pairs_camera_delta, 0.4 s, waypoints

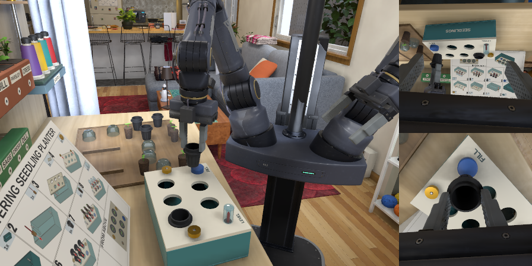R -17 30 738, -2 91 42, 92 18 -34, 40. L 315 -15 635, -69 68 25, 8 41 -91, 110. Base. Camera 1364, 2 -91 -41

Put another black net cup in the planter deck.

R: position x=+41 y=+49 z=-112 rotation rx=-0.2 ry=-3.6 rz=-1.7 grip=-2 | L: position x=+0 y=+0 z=+0 rotation rx=+0.0 ry=+0.1 rz=+0.0 | base forward=+0 left=+0 turn_left=+0.0
